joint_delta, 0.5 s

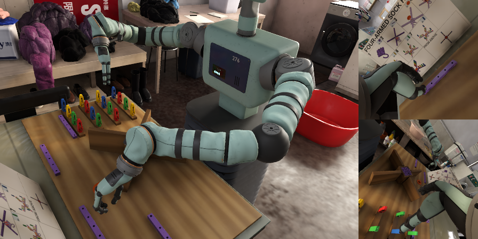R joints 22 73 4 111 134 -99 -7, 418 -331 230, 1 1 -100, 39 92 1, 81, tips 13 -10 103, 18 89 104, 3 90 105. L joints 78 43 -71 77 71 -73 81, 644 144 121, -2 0 -100, -100 -2 2, 12, tips 14 -30 102, 17 -52 104, 4 -58 104. Torso joints 244. Base. Camera 831 578 703, -56 -62 -55, -78 62 9

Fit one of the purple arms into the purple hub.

R505499491483518480472500t500500500i500500500 L466385496277433644382518t499512502i500491502m500497501 B500500500
